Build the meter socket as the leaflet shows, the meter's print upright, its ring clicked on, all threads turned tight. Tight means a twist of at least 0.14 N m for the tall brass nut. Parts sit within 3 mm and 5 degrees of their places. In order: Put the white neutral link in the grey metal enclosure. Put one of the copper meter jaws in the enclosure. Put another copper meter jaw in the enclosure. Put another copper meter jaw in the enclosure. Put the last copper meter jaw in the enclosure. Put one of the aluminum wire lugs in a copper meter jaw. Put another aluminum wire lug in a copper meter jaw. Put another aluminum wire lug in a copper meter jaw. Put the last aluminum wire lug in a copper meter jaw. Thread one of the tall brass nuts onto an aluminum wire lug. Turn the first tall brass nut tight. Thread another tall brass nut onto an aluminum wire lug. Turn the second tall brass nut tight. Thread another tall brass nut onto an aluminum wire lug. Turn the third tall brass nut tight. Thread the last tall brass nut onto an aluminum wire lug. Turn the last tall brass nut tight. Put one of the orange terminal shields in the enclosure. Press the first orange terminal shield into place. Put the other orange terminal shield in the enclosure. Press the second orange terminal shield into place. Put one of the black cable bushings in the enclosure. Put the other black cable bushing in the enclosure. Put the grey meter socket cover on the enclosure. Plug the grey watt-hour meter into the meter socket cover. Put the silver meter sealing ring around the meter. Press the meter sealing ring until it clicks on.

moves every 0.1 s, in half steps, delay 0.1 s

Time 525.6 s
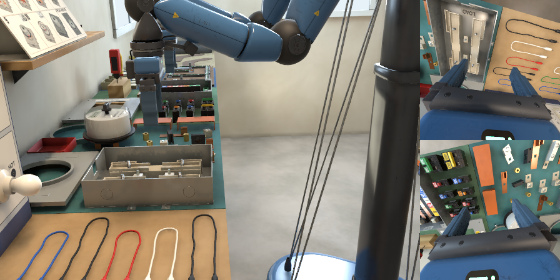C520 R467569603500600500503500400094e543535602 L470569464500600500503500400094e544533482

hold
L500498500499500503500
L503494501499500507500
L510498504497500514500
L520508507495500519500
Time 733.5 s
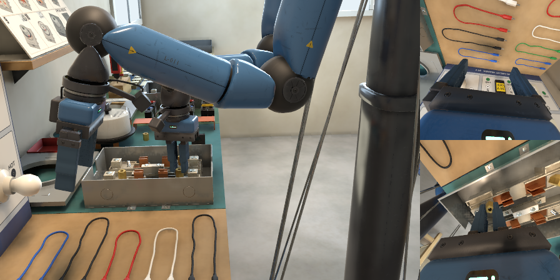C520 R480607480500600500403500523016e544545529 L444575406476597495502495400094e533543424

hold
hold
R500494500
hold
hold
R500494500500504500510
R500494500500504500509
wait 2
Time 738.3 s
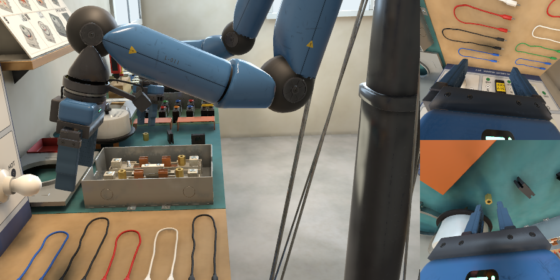C520 R446610578489597477589500455032e522538555 L444575406476597495502495400094e533543424

R500502500
hold
hold
hold
R497504499501498502500
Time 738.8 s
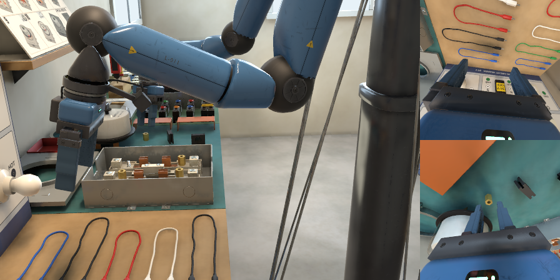C520 R446610578489597477589500454032e521538555 L444575406476597495502495400094e533543424

R495512498501496502500
R497522497
R500528500
R502528499
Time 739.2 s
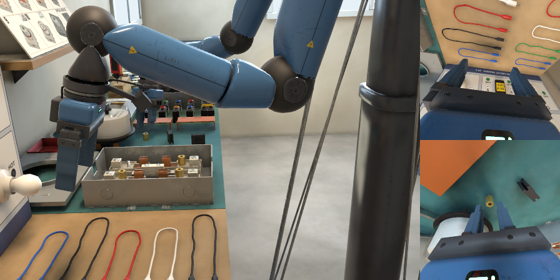C520 R445614578488597477590500456032e520538555 L444575406476597495502495400094e533543424

R500524500
R500514500
hold
hold
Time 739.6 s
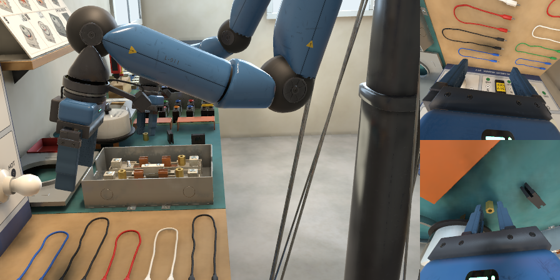C520 R445618578488597477590500456032e519537556 L444575406476597495502495400094e533543424

R500498500500500500468
hold
hold
hold
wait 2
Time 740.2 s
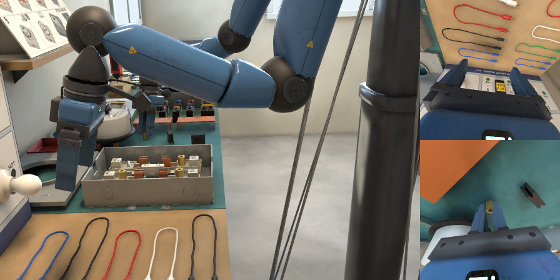C520 R445618578488597477590500456016e519537556 L444575406476597495502495400094e533543424

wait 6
R500482500502496499500
R500462496502492499500
R503446481503482501500
R504436466505470502500
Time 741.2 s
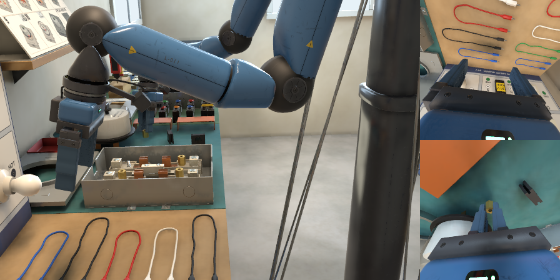C520 R445614578489597477591501459016e520537555 L444575406476597495502495400094e533543424

R505436444509456501500
R506444424510444498500
R506458409508436499500
R506470403508432499500
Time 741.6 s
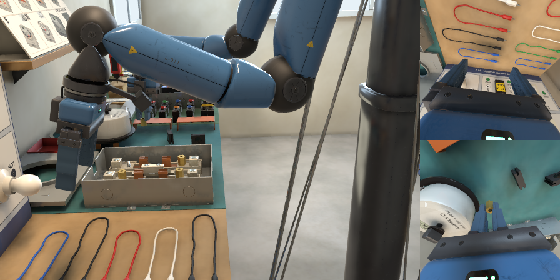C520 R446600566495598481599503490016e523540549 L444575406476597495502495400094e533543424

R504480399506432498500
R502486398503432497500
R502492398502432495500
R502498398502432495500
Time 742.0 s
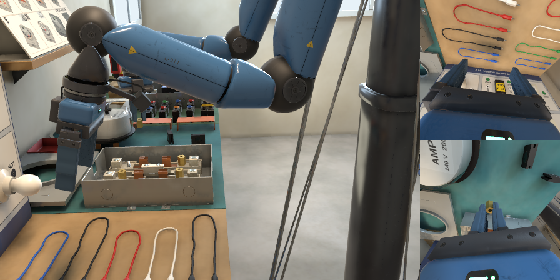C520 R447595544505599487591501541016e523540541 L444575406476597495502495400094e532543424

R499502397500434494500
R499504397497434493500
R499506401495436493500
R497510408493438494500
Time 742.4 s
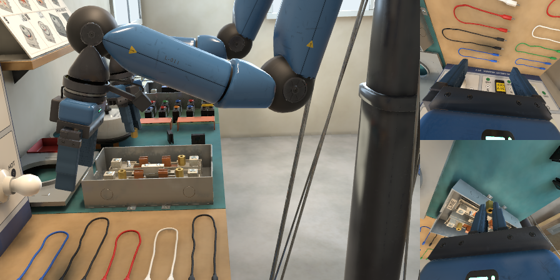C520 R446596521516598493558497582016e517538533 L444575406476597495502495400094e533543424

R497514424493446492500
R498516441494454491500
R498516462496464495500
R499514481497476497500
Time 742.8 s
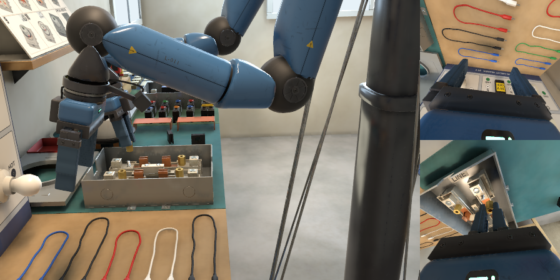C520 R446599505523597497523498597016e509533525 L444575406476597495502495400094e533543424

R501512493497488499500
R501508497
hold
hold
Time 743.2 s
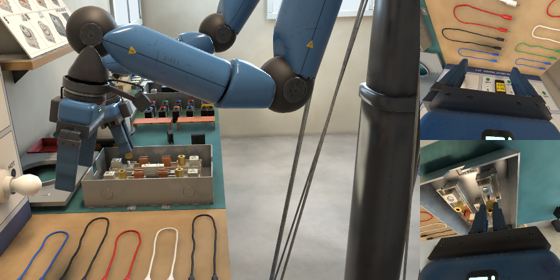C520 R446602501526597499507500600016e506531523 L444575406476597495502495400094e533543424

hold
hold
R498504501
R496508501
R496508501
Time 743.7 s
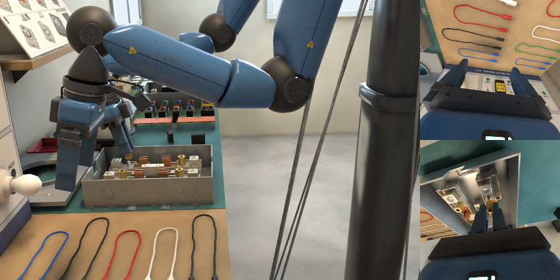C520 R446602500526597498507500600016e506531523 L444575406476597495502495400094e533543424

R500510500
R500514500
R500514500
R500512500
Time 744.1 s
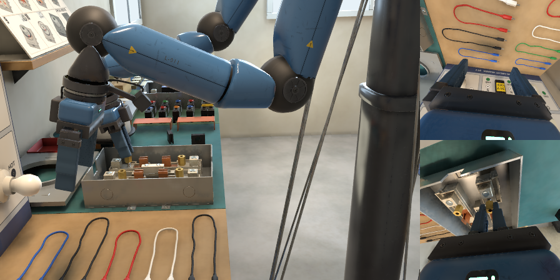C520 R445605501526597498507500600016e505530523 L444575406476597495502495400094e533543424

R500510500
hold
hold
hold
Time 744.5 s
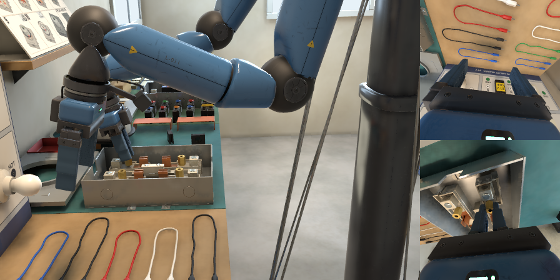C520 R445607501526597498507500600016e504529523 L444575406476597495502495400094e533543424

hold
R501502502500500500510
R501502502500500500509
hold
hold
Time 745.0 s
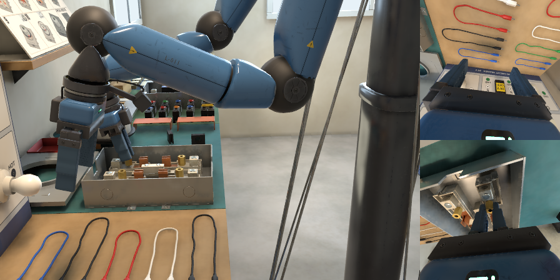C520 R445607501526597498507500600016e504530523 L444575406476597495502495400094e533543424

hold
hold
R500498500499500503500
R499498498502500514500
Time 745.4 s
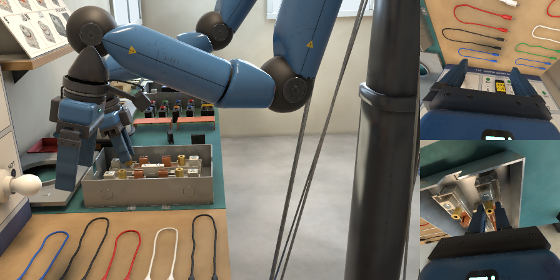C520 R445607501526597498507500600025e505530523 L444575406476597495502495400094e532543424

R502500499502500527500
R504500499503500533500
R504498499502500532500
R500498500501500519500
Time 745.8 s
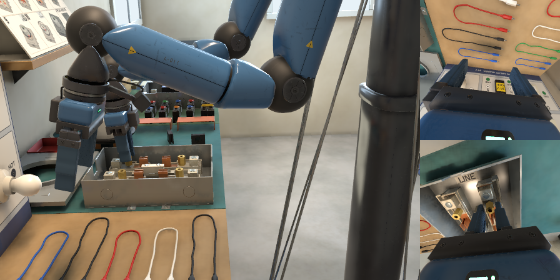C520 R445607500509600500507500600025e516537525 L444575406476597495502495400094e532543424

hold
hold
R500500500500500500475
hold
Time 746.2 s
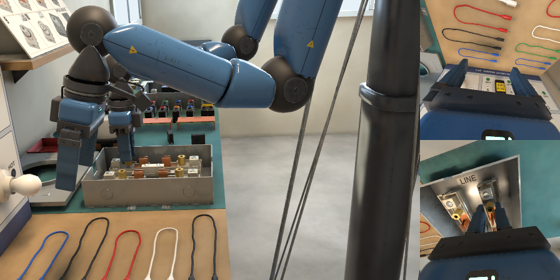C520 R445607501500600500507500600025e520539525 L444575406476597495502495400094e533543424

hold
hold
hold
hold
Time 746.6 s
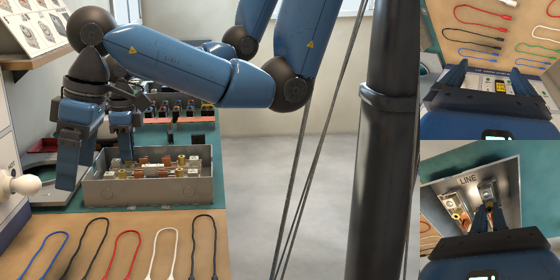C520 R445607500500600500507500600016e521539526 L444575406476597495502495400094e532543424

R500500500
R500502500
R500506500500504500500
R500506500500530500500
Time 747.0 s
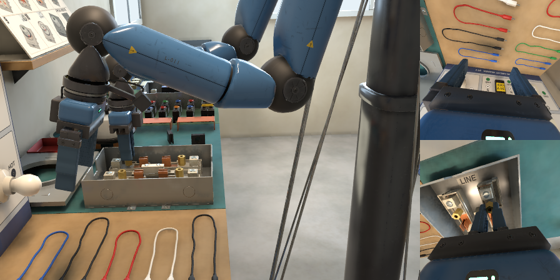C520 R445607500500600500507500600016e521539526 L444575406476597495502495400094e533543424

R500506500500562500500
R500506500500586500500
R500506500500602500500
R500506500500608500500
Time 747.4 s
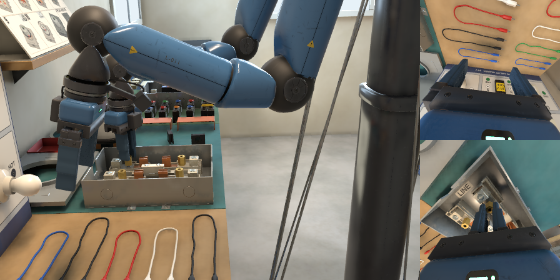C520 R445607500500600500555500583016e520539525 L444575406476597495502495400094e533543424

R500506500500610500500
R500506500500610500500
R500506500500608500500
R500506500500608500500
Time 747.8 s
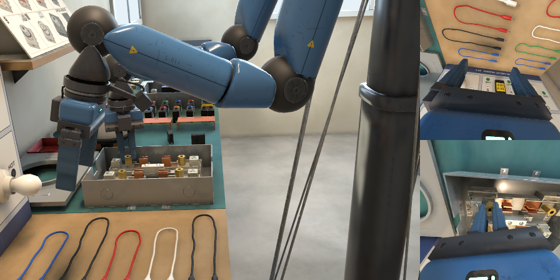C520 R445607500500600500597500525016e520539525 L445575406476597495502495400094e533543424

R500506500501610502500
R500506500501610502500
R500506500500610500500
R500506500500610500500
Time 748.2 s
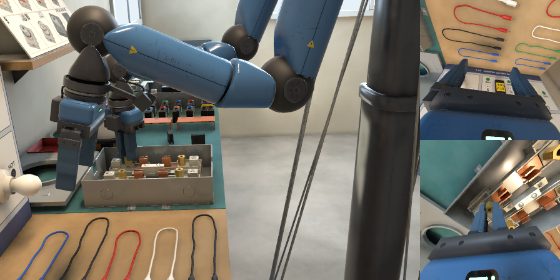C520 R445607500500600500578500438016e520539526 L444575406476597495502495400094e533543424

R500506500500610500500
R500504500500608500500
R500504500500608500500
R500504500500610500500
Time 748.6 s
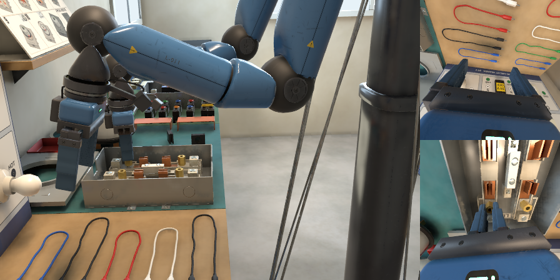C520 R445607500500600500517500401016e520539526 L444575406476597495502495400094e533543424

R500504500500610500500
R500504500500608500500
R500504500500610500500
R500504500500610500500
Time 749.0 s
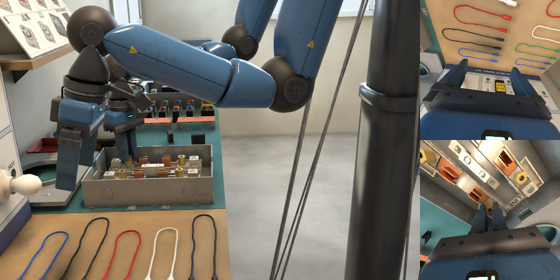C520 R445607500500600500431500428016e520539526 L444575406476597495502495400094e533543424

R500504500500608500500
R500504500500608500500
R500504500500610500500
R500504500500610500500
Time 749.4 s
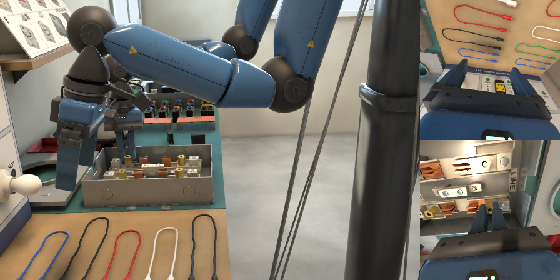C520 R445607501500600500400500502016e521539526 L444575406476597495502495400094e533543424

R500504500500608500500
R500504500500594500500
R500504500500578500500
R500502500500560500500
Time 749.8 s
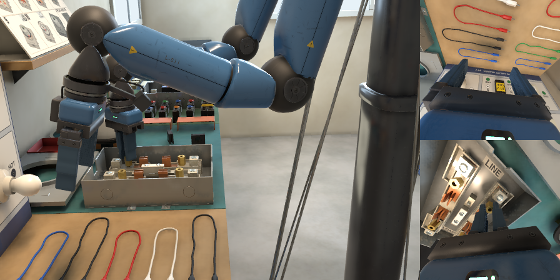C520 R445607501500600500428500570016e521539526 L444575406476597495502495400094e533543424

R500500500500542500500
R500500500500524500500
hold
hold
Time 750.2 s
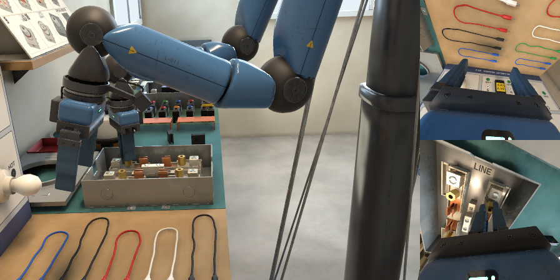C520 R445607500500600500449500586016e521539526 L444575406476597495502495400094e533543424

R500500500500500500510
R500500500500500500509
hold
hold
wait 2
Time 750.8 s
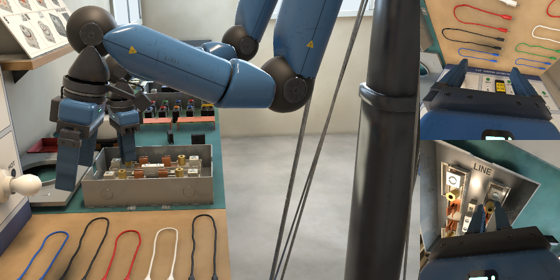C520 R445607500500600500450500586025e521539526 L444575406476597495502495400094e532543424

R500500500500494500500
R500500500500462500500
R500500500500428500500
R500500500500406500500
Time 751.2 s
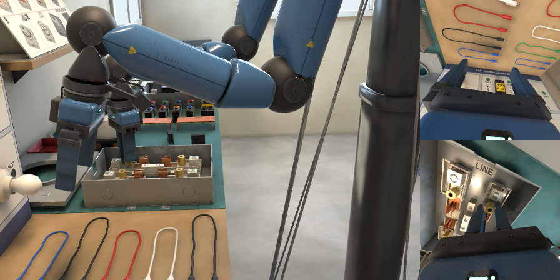C520 R445607500500600500439500579025e521539526 L444575406476597495502495400094e532543424

R500498500500396500500
R502498499500392500500
R503500501500392500500
R501500502500392500500
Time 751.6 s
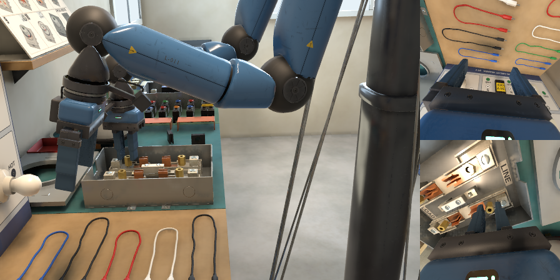C520 R445607500500600500401500515025e521539526 L444575406476597495502495400094e533543424

R500500500500392500500
R500500500500392500500
R500500500500392500500
R500500500500392500500
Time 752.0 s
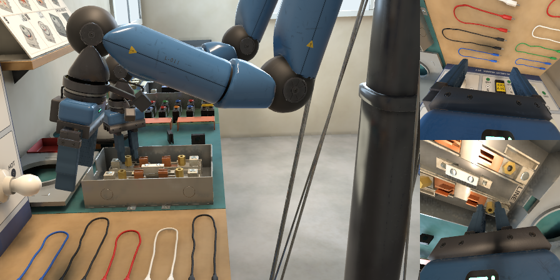C520 R445607501500600500422500437025e521539526 L444575406476597495502495400094e533543424

R500498500500392500500
R500498500500392500500
R500500500500392500500
R500500500500392500500
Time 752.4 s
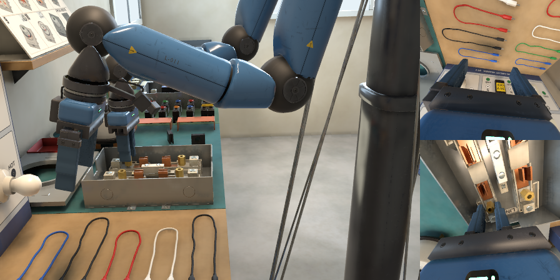C520 R445607501500600500494500400025e521539526 L444575406476597495502495400094e533543424

R500500500500392500500
R500500500500392500500
R502498499500392500500
R502498499500392500500
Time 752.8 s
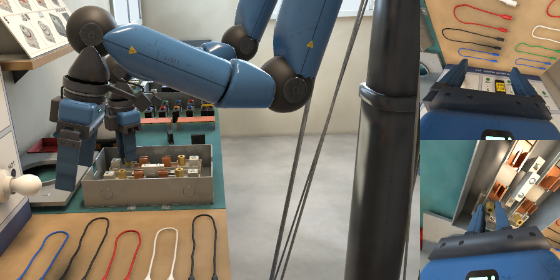C520 R445607501500600500570500428025e520539526 L444575406476597495502495400094e533543424

R500500500500392500500
R500500500501392502500
R501500502501394502500
R501500502500392500500
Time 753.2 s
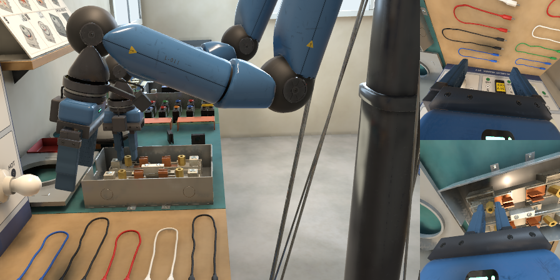C520 R445607500500600500600500503025e521539526 L444575406476597495502495400094e533543424

R500498500500394500500
R500498500500402500500
R500500500500414500500
R500500500500448500500
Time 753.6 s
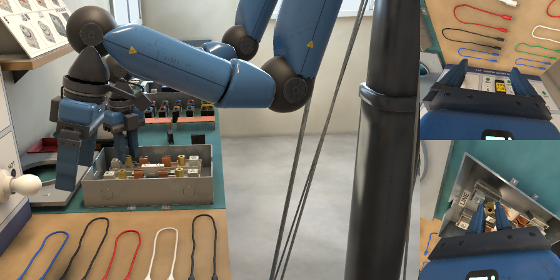C520 R445607501500600500574500567025e521539526 L444575406476597495502495400094e533543424

hold
hold
R502500499500500500475
hold
hold
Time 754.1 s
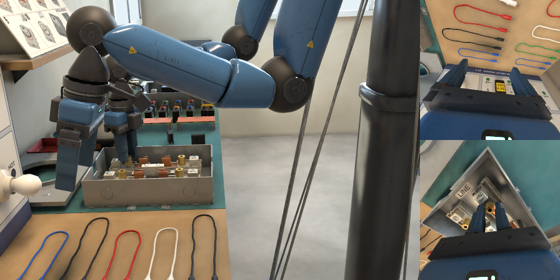C520 R445607501500600500549500587025e521539526 L444575406476597495502495400094e533543424

hold
hold
hold
R500500500500506500500
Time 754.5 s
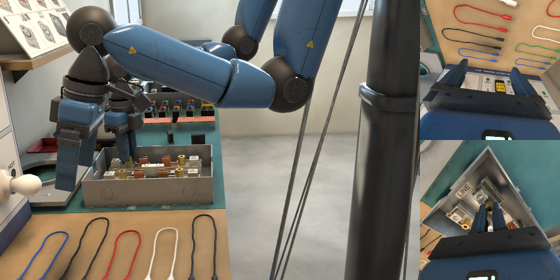C520 R445607500500600500549500587016e521539526 L444575406476597495502495400094e533543424

R500500500500538500500
R500500500500572500500
R500500500500594500500
R500498500500604500500
